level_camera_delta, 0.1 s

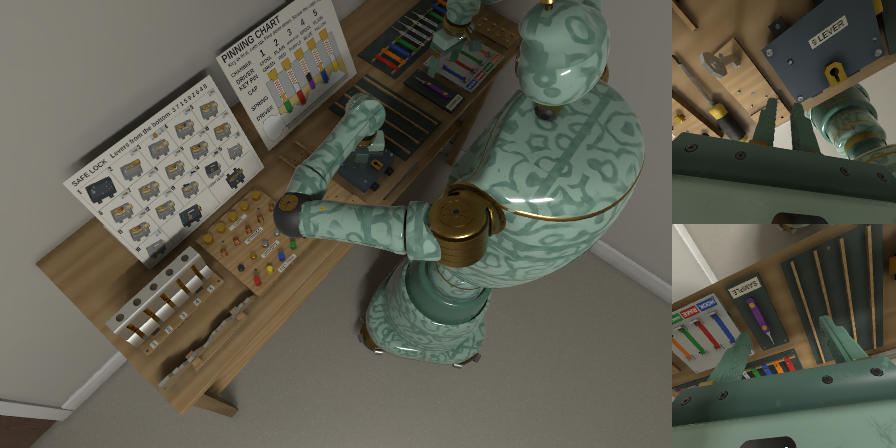R 338 903 960, 0 100 0, -75 0 -66, 83. L 95 977 663, -1 100 1, 100 0 5, 18. Base. Camera 1950, 4 89 45, 100 -4 0

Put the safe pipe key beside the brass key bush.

R500500500 L458485510500458499500
